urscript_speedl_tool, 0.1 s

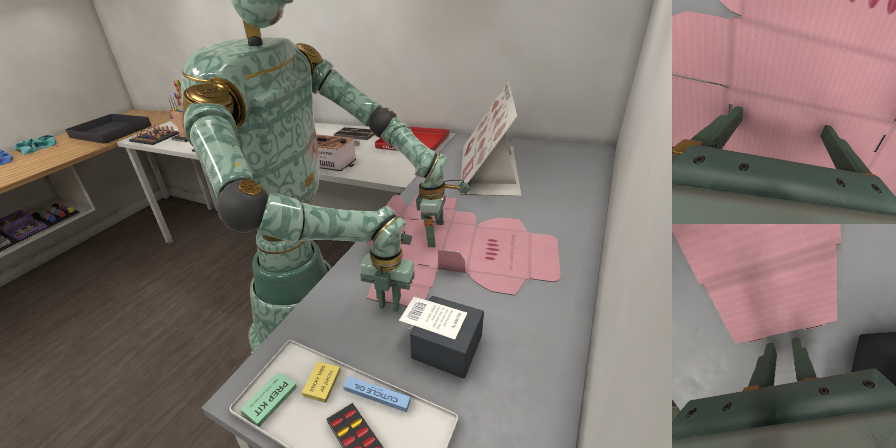R 42 654 684, -1 100 -1, 92 1 -40, 23. L 210 655 964, 7 100 -3, -40 0 -92, 109. Base. Camera 671, -7 52 85, 99 13 0

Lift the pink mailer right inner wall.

speedl(in_tool([-0.001, -0.003, 0.017, 0.00, 0.00, 0.00]), a=5) # right
rq_move(202) # right
speedl(in_tool([0.000, 0.000, 0.000, 0.00, 0.00, 0.00]), a=5) # left
rq_move(0) # left
set_base([0.000, 0.000, 0.00])
